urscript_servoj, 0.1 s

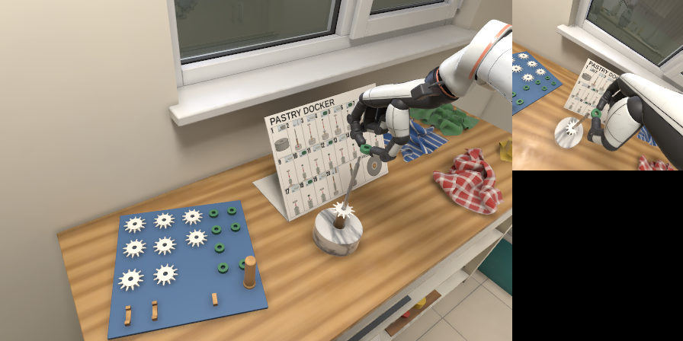R joints 35 16 83 13 71 -72, 633 -247 290, -2 10 -99, 99 14 -1, 9, tips 25 44 154, 25 86 156, 9 64 89, -14 60 80, -31 59 73. Torso joints 453. Base. Camera 165 193 725, 71 -28 -65, -33 -94 4
servoj([0.6082, 0.2812, 1.4415, 0.2252, 1.2384, -1.2494])
rq_move(238)
set_thumb([0.025, 0.044, 0.154])
set_index([0.025, 0.086, 0.156])
set_middle([0.009, 0.064, 0.089])
set_ring([-0.014, 0.060, 0.080])
set_little([-0.031, 0.059, 0.073])
set_torso([0.453])
set_base([0.000, 0.000, 0.0000])

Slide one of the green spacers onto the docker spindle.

servoj([0.5860, 0.2739, 1.4627, 0.2022, 1.2284, -1.2185])
rq_move(255)
set_thumb([0.025, 0.048, 0.153])
set_index([0.026, 0.081, 0.155])
set_ring([-0.015, 0.060, 0.080])
set_little([-0.030, 0.059, 0.073])
